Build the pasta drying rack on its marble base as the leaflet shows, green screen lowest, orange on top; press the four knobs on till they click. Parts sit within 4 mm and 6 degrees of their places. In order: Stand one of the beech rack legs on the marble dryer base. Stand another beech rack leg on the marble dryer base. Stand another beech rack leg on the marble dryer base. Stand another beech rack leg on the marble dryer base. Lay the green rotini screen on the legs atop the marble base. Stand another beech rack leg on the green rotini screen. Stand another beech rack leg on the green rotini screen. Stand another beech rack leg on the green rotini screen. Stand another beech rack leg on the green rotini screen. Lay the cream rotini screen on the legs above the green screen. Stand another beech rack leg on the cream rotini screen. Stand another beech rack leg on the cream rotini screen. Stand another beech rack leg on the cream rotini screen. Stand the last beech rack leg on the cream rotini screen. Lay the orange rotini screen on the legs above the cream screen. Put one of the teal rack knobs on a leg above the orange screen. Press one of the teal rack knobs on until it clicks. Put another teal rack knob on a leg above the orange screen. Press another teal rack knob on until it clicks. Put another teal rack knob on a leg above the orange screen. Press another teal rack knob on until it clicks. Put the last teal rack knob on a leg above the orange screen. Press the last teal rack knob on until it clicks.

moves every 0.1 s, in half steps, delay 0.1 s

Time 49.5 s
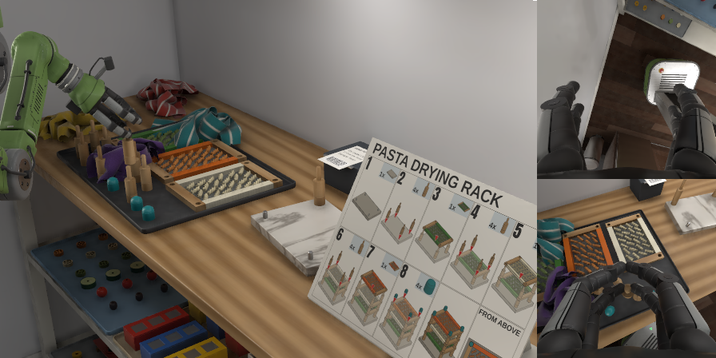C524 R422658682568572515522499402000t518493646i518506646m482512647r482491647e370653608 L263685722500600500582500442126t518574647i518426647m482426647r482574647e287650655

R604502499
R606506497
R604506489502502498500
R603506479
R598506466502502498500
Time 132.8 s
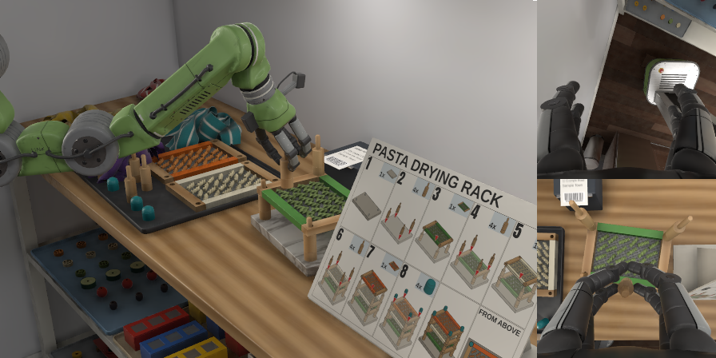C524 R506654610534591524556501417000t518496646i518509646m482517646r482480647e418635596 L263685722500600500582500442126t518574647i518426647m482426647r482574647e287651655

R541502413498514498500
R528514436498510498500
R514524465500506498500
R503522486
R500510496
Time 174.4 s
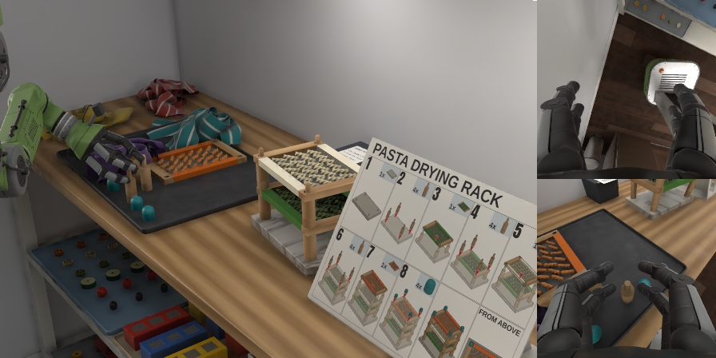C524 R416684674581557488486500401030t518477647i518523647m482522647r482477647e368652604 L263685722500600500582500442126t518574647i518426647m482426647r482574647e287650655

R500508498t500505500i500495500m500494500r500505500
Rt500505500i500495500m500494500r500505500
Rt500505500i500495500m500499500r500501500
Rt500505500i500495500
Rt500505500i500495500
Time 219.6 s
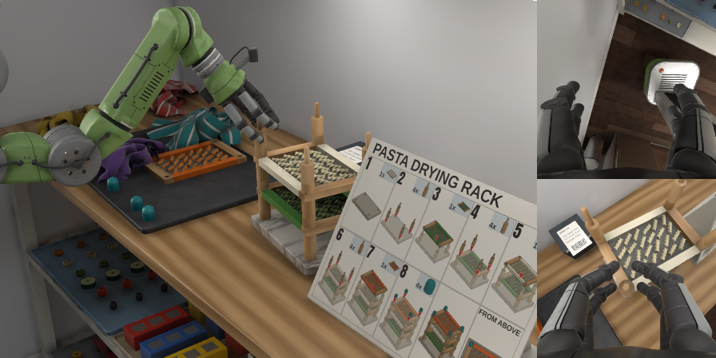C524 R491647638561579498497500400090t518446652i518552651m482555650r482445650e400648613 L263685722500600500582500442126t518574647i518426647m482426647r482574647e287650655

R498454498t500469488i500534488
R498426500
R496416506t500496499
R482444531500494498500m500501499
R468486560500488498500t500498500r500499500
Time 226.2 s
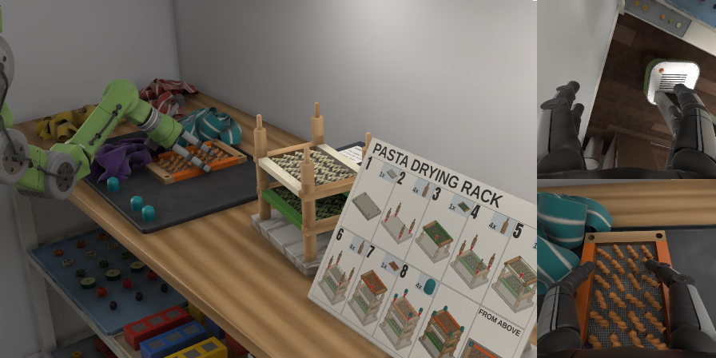C524 R446696726560571538553500415105t518436648i518557650m482581642r482418641e382665631 L263685722500600500582500442126t518574647i518426647m482426647r482574647e287650655

Rm500476507r500528508
Ri500502499m500473508r500531509
Rm500471508r500533509
Rm500468508r500536509
Rm500466509r500539510
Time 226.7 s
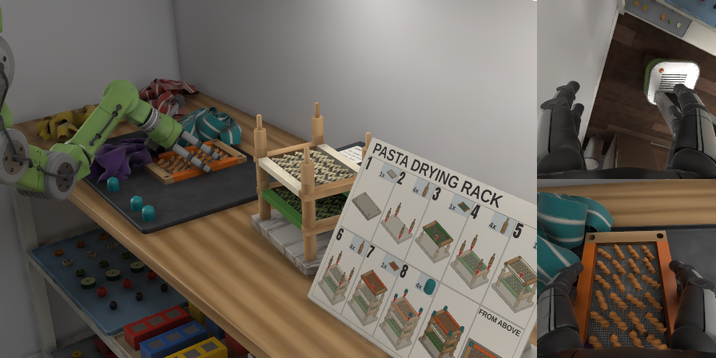C524 R446696726560571538553501415120t518432647i518568647m482580642r482420642e382665631 L263685722500600500582500442126t518574647i518426647m482426647r482574647e287650655

Rm500463509r500541510
Rm500461509r500544510
Rm500458509r500547509
Rm500456509r500549509
Rm500453509r500552509
Rm500451509r500554508
Rm500448508r500556507
Rm500446508
Rm500445508
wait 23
R500478498
R500456498
R500438498
R500432498
R500430498
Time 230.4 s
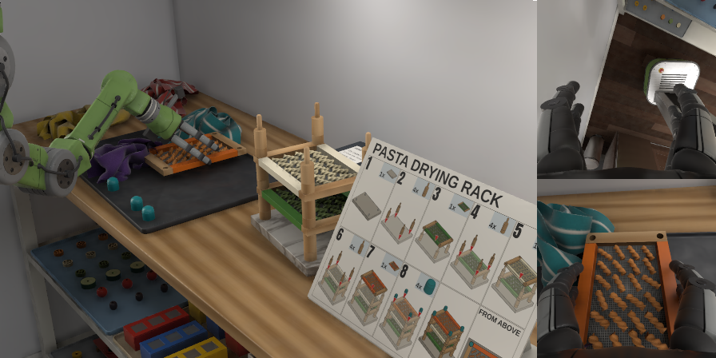C524 R446685726560571538554500416120t518432647i518568647m482580642r482420642e382662633 L263685722500600500582500442126t518574647i518426647m482426647r482574647e287650655

R502430496
R505430492500502500500
R509428485500508500500
R518428469500516500500
R529430454500524500500
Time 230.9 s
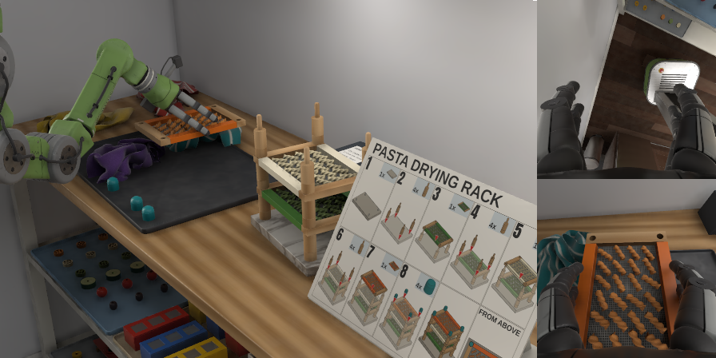C524 R448668724561570536550500413120t518432647i518568647m482580642r482420642e384655636 L263685722500600500582500442126t518574647i518426647m482426647r482574647e287650655

R540438441498530500500
R546444433498536500500
R548448429500538500500
R548448429500538500500
R548448429500538500500
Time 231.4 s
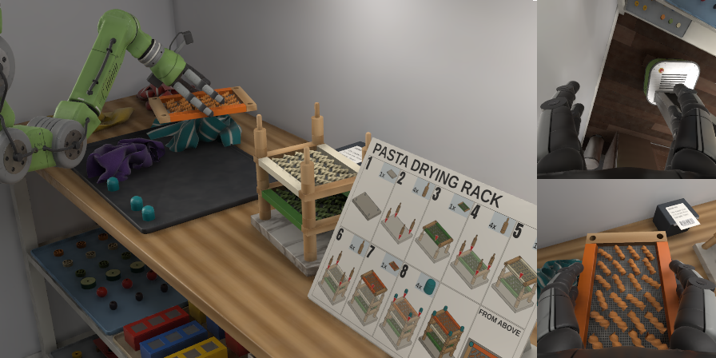C524 R459652707569570516522500403120t518432647i518568647m482580642r482420642e389648638 L263685722500600500582500442126t518574647i518426647m482426647r482574647e287650655

R548450429500538500500
R548454429498538500500
R548458429498536500500
R548462429500538500500
R548468429500538500500
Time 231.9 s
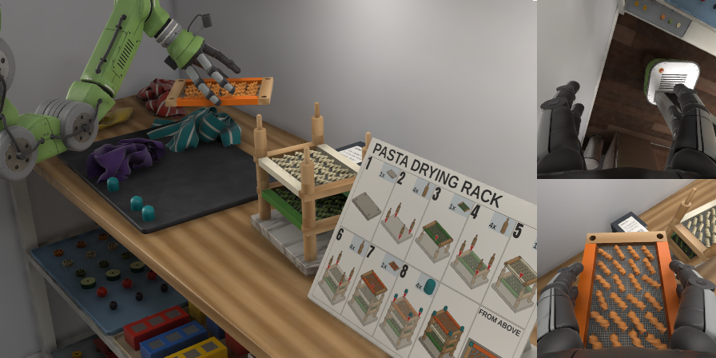C524 R473640687570571492488500401120t518432647i518568647m482580642r482420642e396639639 L263685722500600500582500442126t518574647i518426647m482426647r482574647e287650655

R546470429498536500500
R546474429498536500500
R546480431500536500500
R546484431500536500500
R544486431500536500500
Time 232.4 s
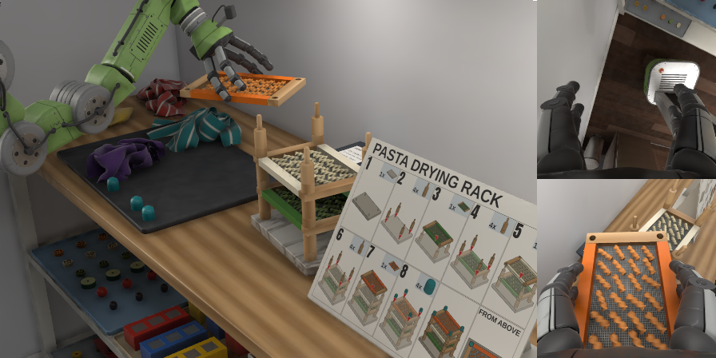C524 R487633666562571466452500412120t518432647i518568647m482580642r482420642e406631639 L263685722500600500582500442126t518574647i518426647m482426647r482574647e287650655

R544490431500536500500
R546494429500536500500
R546496431500536500500
R544498431500536498500
R542498431500534498500
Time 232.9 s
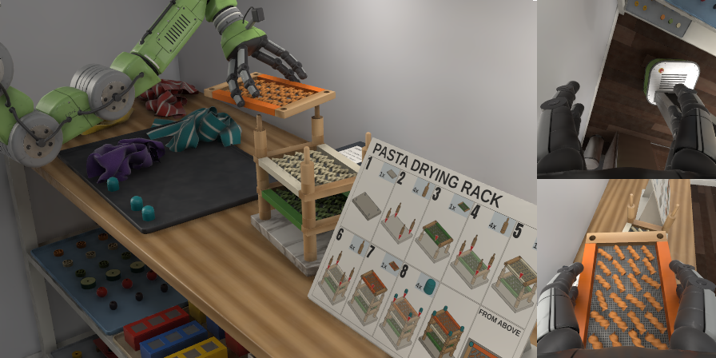C524 R500632647546571447425500434120t518432647i518568647m482580642r482420642e417623637 L263685722500600500582500442126t518574647i518426647m482426647r482574647e287650655

R540498435500532500500
R538496439500530500500
R529498454500524498500
R518498469500516498500
R507496486
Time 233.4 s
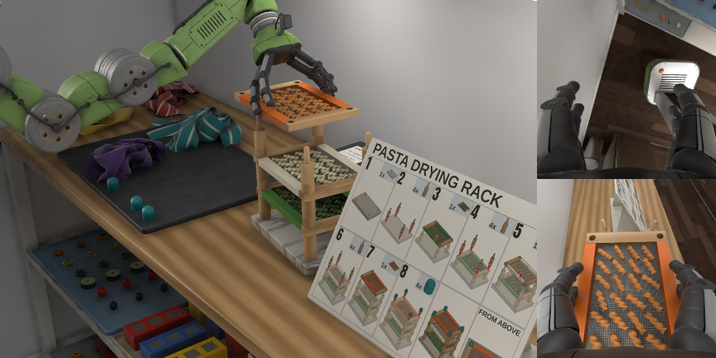C524 R508633633532571437411500455120t518432647i518568647m482580642r482420642e428616634 L263685722500600500582500442126t518574647i518426647m482426647r482574647e287650655

hold
R496496498
hold
hold
hold
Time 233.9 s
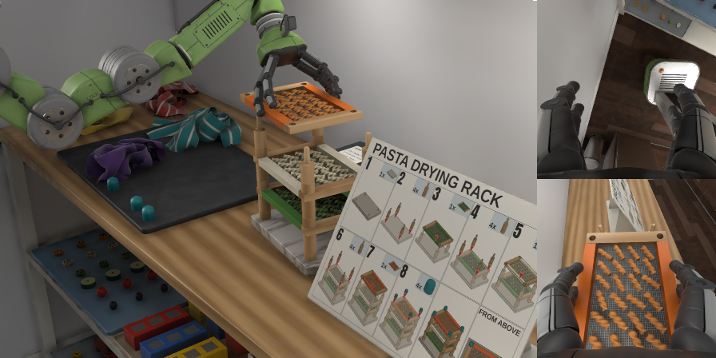C524 R509633632531570436410500456120t518432647i518568647m482580642r482420642e428616634 L263685722500600500582500442126t518574647i518426647m482426647r482574647e287650655

hold
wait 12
R503498484
R512498465
R517500453
R519502449500500498500
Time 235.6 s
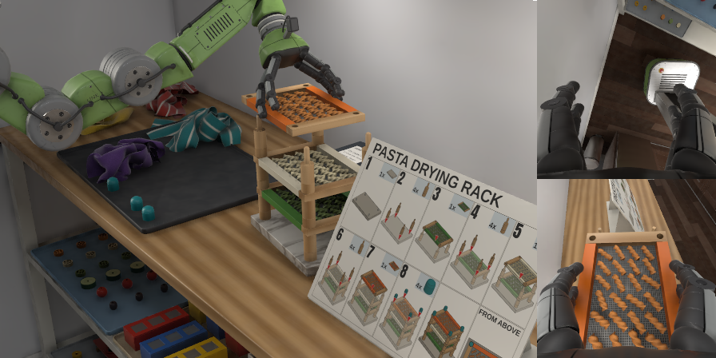C524 R511633627531570436410500456120t518432647i518568647m482580642r482420642e430618631 L263685722500600500582500442126t518574647i518426647m482426647r482574647e287650655

R515502457
R508500471
R503500486
R498504496
R496508500
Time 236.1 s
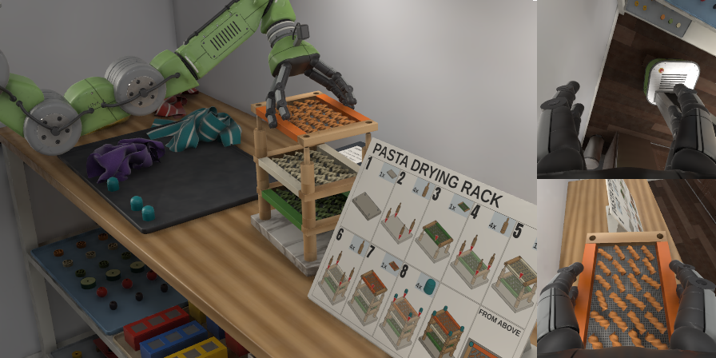C524 R515634619532570436410501456120t518432647i518568647m482580642r482420642e431620627 L263685722500600500582500442126t518574647i518426647m482426647r482574647e287650655

R496510500
R498512498
R498512498
hold
R496500500
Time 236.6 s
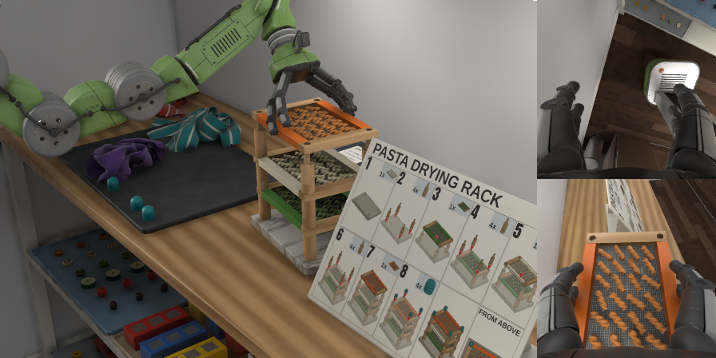C524 R515638619532570436410500456120t518432647i518568647m482580642r482420642e431623627 L263685722500600500582500442126t518574647i518426647m482426647r482574647e287650655

hold
hold
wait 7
R496498498
R496508498
R498516498
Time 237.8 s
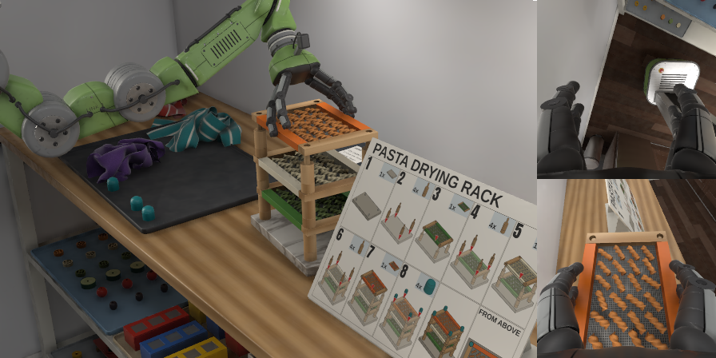C524 R515638619532570436410501456120t518432647i518568647m482580642r482420642e430624627 L263685722500600500582500442126t518574647i518426647m482426647r482574647e287650655

R498520500
R496520500
hold
hold
R498498498
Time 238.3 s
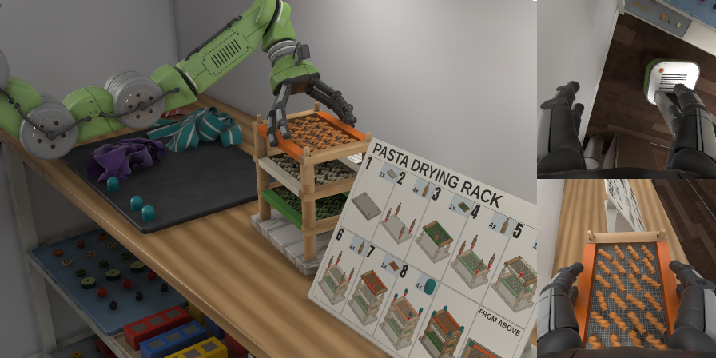C524 R515643619532570436410501456120t518432647i518568647m482580642r482420642e430626627 L263685722500600500582500442126t518574647i518426647m482426647r482574647e287650655

hold
Rt500495499i500509498m500454511r500546511
Rt500485494i500515494m500461510r500539510
Rt500481491i500518491m500469509r500531509
R498500498t500480487i500519488m500478506r500522506
Rt500482487i500520488m500489505r500511505
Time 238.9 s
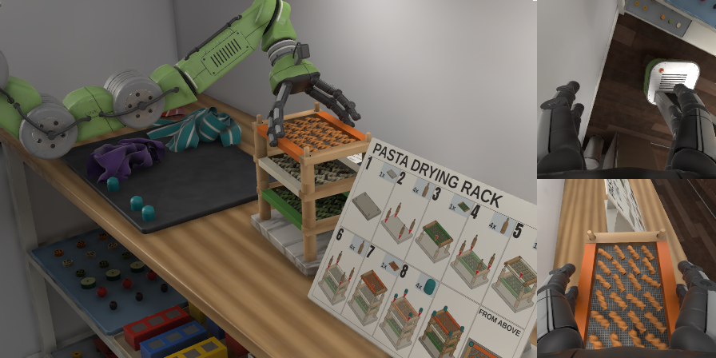C524 R515643619532570436410501456126t518412638i518587638m482581642r482419642e430626627 L263685722500600500582500442126t518574647i518426647m482426647r482574647e287650655

Rt500487489i500515490m500495503r500505503
Rt500493494m500500501r500501501
Rm500503499r500497499
Rm500507497r500494497
Rm500509495r500491495
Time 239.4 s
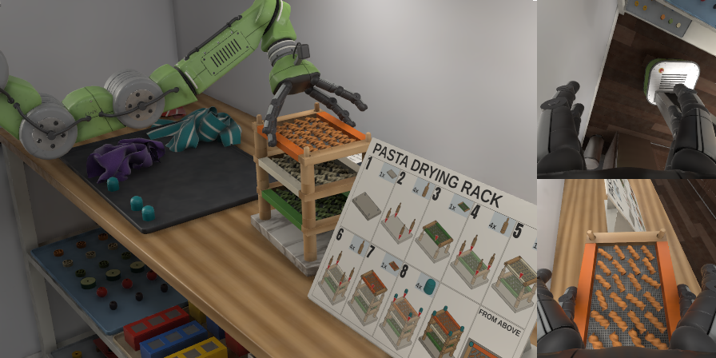C524 R515643619532570436410501456126t518400627i518601630m482586640r482415641e430626627 L263685722500600500582500442126t518574647i518426647m482426647r482574647e287650655

Rm500513491r500487491
Rm500512491r500487491
Rm500510492r500490492
hold
hold
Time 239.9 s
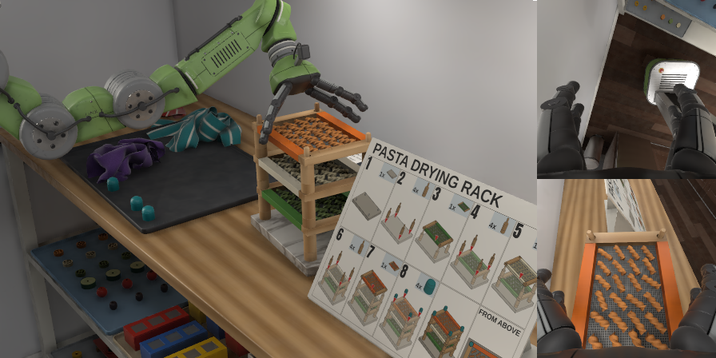C524 R515643619532570436410501456126t518399627i518601630m482601630r482399630e430626627 L263685722500600500582500442126t518574647i518426647m482426647r482574647e287650655

hold
hold
R496498500
hold
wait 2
R496484498t500506505i500494504m500494504r500506504
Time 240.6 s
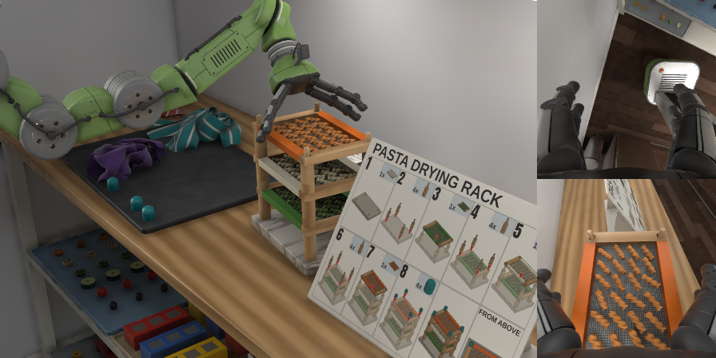C524 R515643619532570436410501456126t518399627i518601630m482602629r482398629e430626627 L263685722500600500582500442126t518574647i518426647m482426647r482574647e287650655

R494468500t500511509i500488507m500488507r500512507
R484454505500496498500t500512510i500487508m500488507r500513508
R473448510498492498500t500511509i500488508m500489507r500512508
R453460519498486500500t500511508i500489508m500489508r500512508
R436478528498480500500t500511507i500489508m500488508r500512508
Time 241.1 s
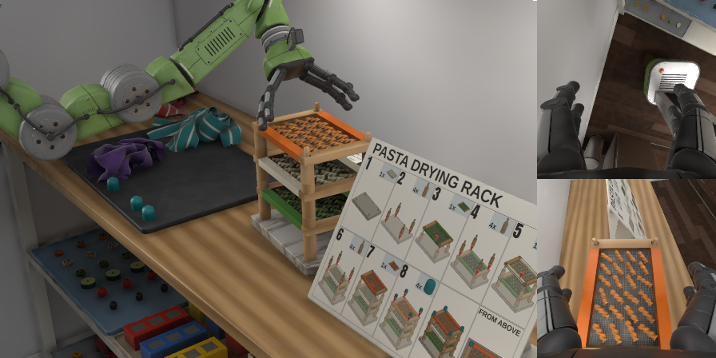C524 R511633621536569437413501452126t518414639i518586639m482588638r482413639e425624628 L263685722500600500582500442126t518574647i518426647m482426647r482574647e287650655

R428494531496478498500t500511506i500487506m500487508r500512507
R426504533496476498500t500509504i500486504m500487505r500512504
R428508533496476500500t500507502i500487502m500487503r500512502
R428510531496478500500t500505500i500489500m500489500r500511500
R428512531496478498500t500504500i500489500m500489500r500512500
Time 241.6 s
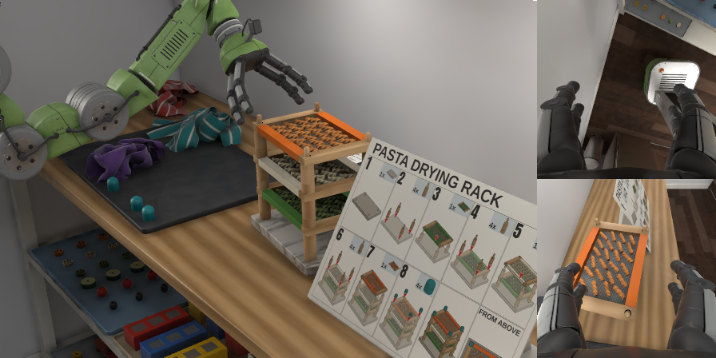C524 R492633630550567446426501433120t518429647i518566647m482568647r482433647e407634626 L263685722500600500582500442126t518574647i518426647m482426647r482574647e287650655

R428516533498478498500t500505500i500489500m500489500r500512500
R430520531498478500500t500509500i500488500m500488500r500512500
R430522531498478500500t500510500i500489500m500488500r500512500
R432526530496478498500t500510500i500489500m500489500r500512500
R434530528496478498500t500509500i500488500m500488500r500512500
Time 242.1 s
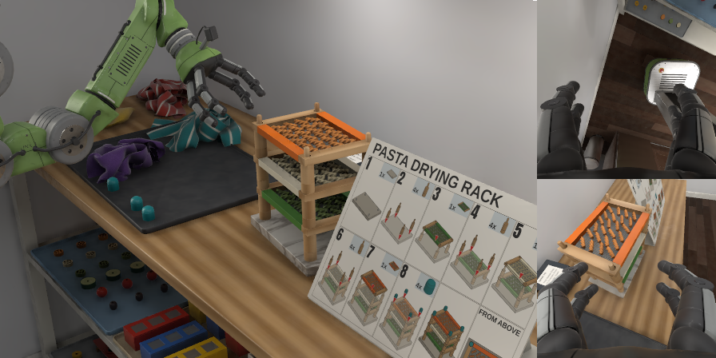C524 R473637639563564457443501418091t518442647i518549647m482550647r482451646e390644621 L263685722500600500582500442126t518574647i518426647m482426647r482574647e287650655

R434532528498478500500t500509500i500488500m500488500r500512500
R436536528500480500500t500509500i500488500m500488500r500512500
R438540528498480498500t500510500i500495500m500489500r500506500
R438542526498480498500t500510500i500495500m500495500r500505500
R440544526498480498500t500510500i500496500m500495500r500504500
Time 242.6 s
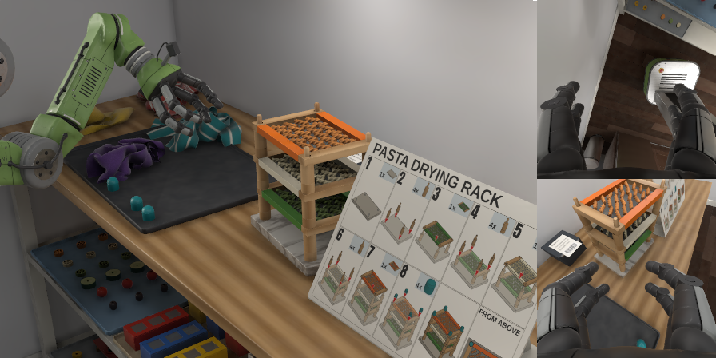C524 R456646648572562470461500408061t518457647i518534647m482533647r482466647e377652612 L263685722500600500582500442126t518574647i518426647m482426647r482574647e287650655

R441546524500480498500t500511500
R441548524500480498500t500508498i500486497m500486497r500513497
R441548524498480498500t500502500i500499500m500499500r500501500
R443548524498482500500t500504499i500497499m500497499r500504499
R445548524500482500500t500501500i500505501m500506501r500495501
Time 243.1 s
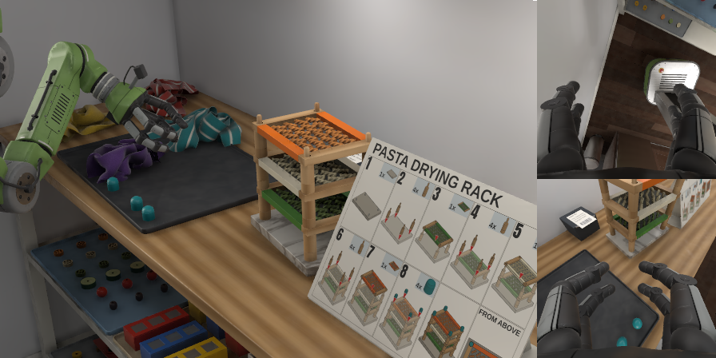C524 R439659655579560483479500402042t518468646i518526646m482526646r482474646e370659601 L263685722500600500582500442126t518574647i518426647m482426647r482574647e287650655

R445548524500482498500
R443548524500480498500
R445550522500480498500i500502500
R449550521500482498500
R461548517500486500500
